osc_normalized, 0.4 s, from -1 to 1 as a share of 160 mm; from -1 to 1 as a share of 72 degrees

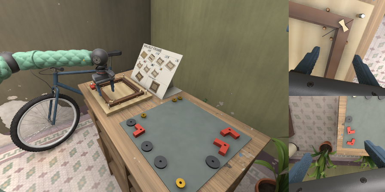R 678 -418 483, 0 0 -100, 0 100 0, 110. L 683 310 93, 0 0 -100, -97 25 0, 69. Base. Camera 284 -330 519, 64 55 -54, 64 -77 -3

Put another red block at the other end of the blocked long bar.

[0.001, -0.006, -0.002, 0.000, 0.000, 0.000, -1.00, -0.153, -0.698, -0.001, 0.001, 0.002, 0.011, -0.26, 0.000, 0.000, 0.000]
